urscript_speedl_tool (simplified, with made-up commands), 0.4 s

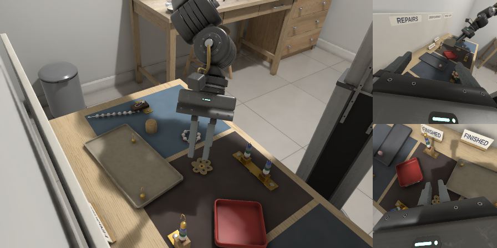R 43 413 393, -12 79 -60, -98 0 20, 18. L 359 293 15, -88 24 41, 43 7 90, 110. Base. Camera 507, 3 65 76, 100 -4 0

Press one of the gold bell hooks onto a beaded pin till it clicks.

right: speedl(in_tool([0.087, 0.171, 0.084, 0.10, -0.44, -0.15]), a=5)
right: rq_move(213)
left: speedl(in_tool([0.000, 0.000, 0.000, 0.00, 0.00, 0.00]), a=5)
left: rq_move(0)
set_base([0.000, 0.000, 0.000])
